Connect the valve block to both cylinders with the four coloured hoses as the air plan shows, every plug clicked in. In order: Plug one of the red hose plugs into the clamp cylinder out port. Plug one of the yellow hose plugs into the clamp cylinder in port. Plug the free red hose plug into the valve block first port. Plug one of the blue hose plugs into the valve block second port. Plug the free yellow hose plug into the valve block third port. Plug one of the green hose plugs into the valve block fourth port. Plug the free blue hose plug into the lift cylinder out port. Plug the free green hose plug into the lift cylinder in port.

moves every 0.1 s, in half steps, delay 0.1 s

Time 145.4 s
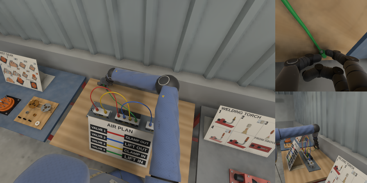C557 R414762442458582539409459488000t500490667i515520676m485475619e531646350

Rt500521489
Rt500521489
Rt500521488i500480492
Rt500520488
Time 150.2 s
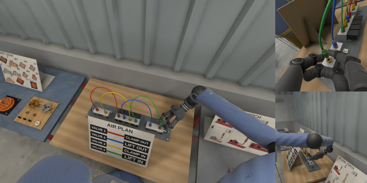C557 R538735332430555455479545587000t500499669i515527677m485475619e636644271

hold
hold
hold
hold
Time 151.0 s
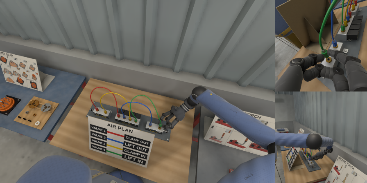C557 R537737332430555456479543588000t500499669i515527677m485475619e636645270

R499518496
R497514497502500501500
R496512499
R498510499
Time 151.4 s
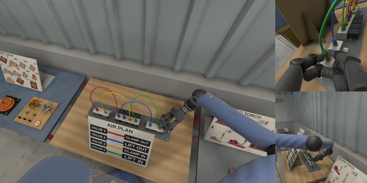C557 R538741331428554457477540589000t500499669i515527677m485475619e637648270

R498508499
R498508499
hold
hold
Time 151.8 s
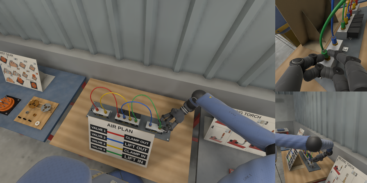C557 R538743331428554457477540589000t500499669i515527677m485475619e637649270

hold
hold
hold
hold
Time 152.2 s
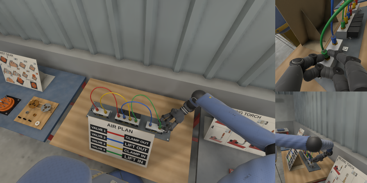C557 R538743331428554457477540589000t500499669i515527677m485475619e637649270

R497504497
R497510497
R495514497
R495516497
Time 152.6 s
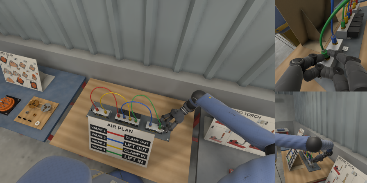C557 R538744331428554457477540589000t500499669i515527677m485475619e637650270

R497518497
R497518497
R497516495e496502507
R497512495t500508495e496496507
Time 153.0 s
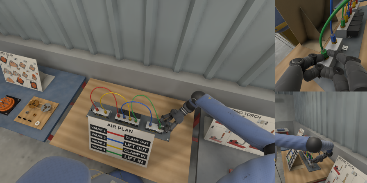C557 R537746332428554457477539589000t500498669i515525676m485475619e636651270

Rt500510494e497502507
R495512495t500512493
Rt500515491
Rt500517490
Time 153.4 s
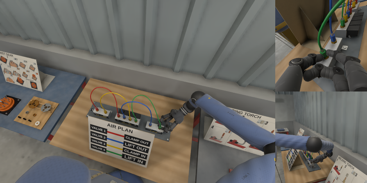C557 R537746332427554457477539589000t500496670i515523676m485475619e636651271

Rt500520489
R496504493
R497498495
R495494495
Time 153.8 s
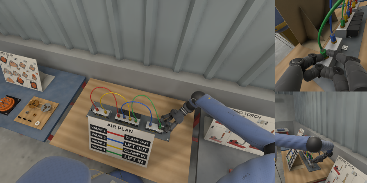C557 R537746332428554457477539589000t500497670i515524676m485475619e636650271

R495492497
hold
hold
Rt500498501i500493498
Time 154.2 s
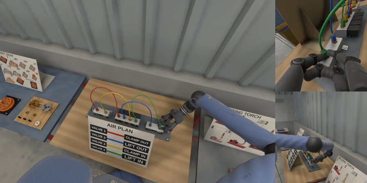C557 R538746332428555457477540589000t500499671i515525677m485476620e637650270

Rt500481506i500511499
Rt500489500i500512500
Rt500489500i500514500
Rt500489500i500504502
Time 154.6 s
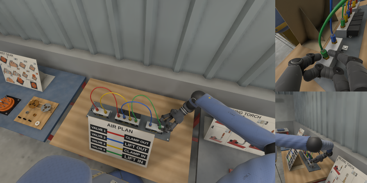C557 R537745331428555457477540589000t500487674i515532676m485475619e636650270

R498498499t500489499i500497501
Rt500492499i500493501
Rt500498498
Rt500502497
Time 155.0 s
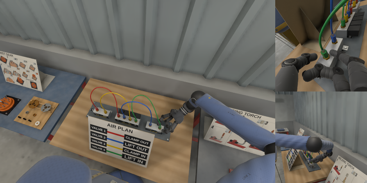C557 R537745331428555457477540589005t500477672i515534677m485475619e636650270

Rt500503497
Rt500503498
hold
R498496500t500467509i500519501m500515530
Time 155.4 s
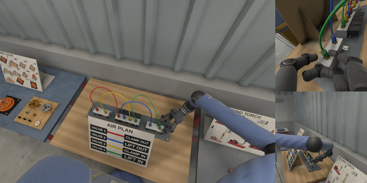C557 R537745331428555457477540589001t500479669i515531678m485475619e636650270

R509486512t500456508m500576559
R522474526t500460505i500517500
R531448538t500477500
R530424540t500489499e483444524
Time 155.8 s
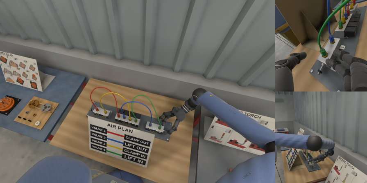C557 R541742335428554457477540589081t500439677i515549678m485536676e636648272

R520406532t500494500e484438518
R509402521t500489501i500497500m500499500e490442509
R501414512t500502502i500490499m500491499e487434507
R500430508t500505499i500501500m500501500e484434510
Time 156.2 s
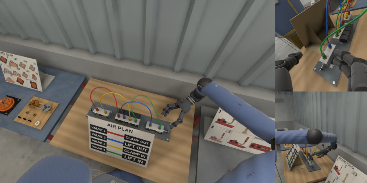C557 R545723342428555457478540589101t500426677i515549678m485549678e634637273

R499460504t500516499i500503500
Rt500517499
R496498499t500510500i500497500m500497500
Rt500515499i500488499m500487499
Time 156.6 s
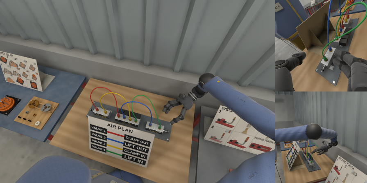C557 R546716343428555457477540589085t500443677i515550678m485550678e633628273

Rt500504499i500501500m500501500
hold
Rt500497500
R495496497
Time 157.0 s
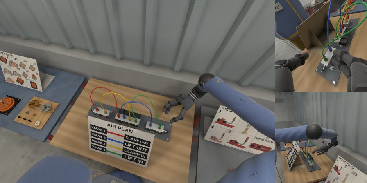C557 R545716343428555457477540589077t500449676i515548678m485549678e633628273

hold
hold
hold
hold
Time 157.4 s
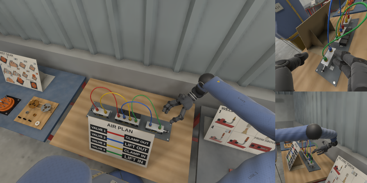C557 R545716342428555457477540589080t500448676i515550678m485550678e633628273

hold
hold
hold
hold
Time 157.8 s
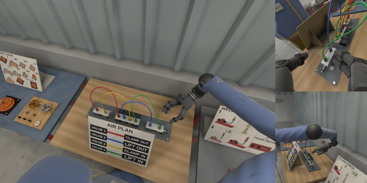C557 R545716342428555457477540589080t500448676i515550678m485550678e633628273

done
